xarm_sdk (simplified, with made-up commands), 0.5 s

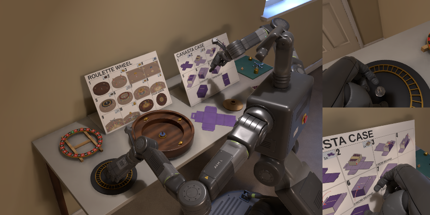R 458 -236 983, 42 20 -89, 42 -91 0, 24, tips 16 19 125, 15 74 126, 6 43 74, -10 40 66, -22 39 60. L 481 502 807, 40 -13 -91, -31 -95 0, 22, tips 15 -21 124, 15 -72 126, 6 -43 75, -10 -41 66, -21 -39 60. Base. Camera -211 1104 1824, 48 -64 -60, -80 -60 1
right.set_servo_cartesian([457.7, -235.8, 983.1, -179.7, -27.7, 24.5])
right.set_gripper_position(216)
right.move_thumb(15.6, 19.4, 124.5)
right.move_index(15.4, 74.3, 125.8)
right.move_middle(5.8, 43.4, 74.3)
right.move_ring(-9.6, 40.4, 66.0)
right.move_little(-21.5, 38.7, 59.9)
left.set_servo_cartesian([480.9, 502.2, 806.6, 179.8, -24.9, -17.8])
left.set_gripper_position(191)
left.move_thumb(15.4, -21.3, 124.1)
left.move_index(15.4, -72.3, 125.6)
left.move_middle(6.3, -43.4, 74.6)
left.move_ring(-9.7, -40.5, 66.2)
left.move_little(-20.9, -38.7, 59.8)
base.move(0.0, 0.0, 0.0)

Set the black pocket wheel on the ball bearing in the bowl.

right.set_servo_cartesian([457.7, -235.7, 983.0, -179.7, -27.8, 24.5])
right.set_gripper_position(215)
right.move_thumb(15.6, 19.3, 124.5)
right.move_index(15.3, 74.2, 125.7)
right.move_middle(6.2, 43.5, 74.0)
right.move_ring(-9.6, 39.6, 66.0)
right.move_little(-21.2, 38.7, 59.4)
left.set_servo_cartesian([480.3, 502.2, 806.0, 179.8, -25.0, -17.8])
left.set_gripper_position(133)
left.move_thumb(15.4, -25.5, 124.1)
left.move_index(15.4, -66.5, 125.6)
left.move_middle(6.0, -43.3, 74.4)
left.move_ring(-9.7, -40.8, 66.3)
left.move_little(-21.5, -38.5, 59.8)
base.move(-0.1, -0.2, 0.0)
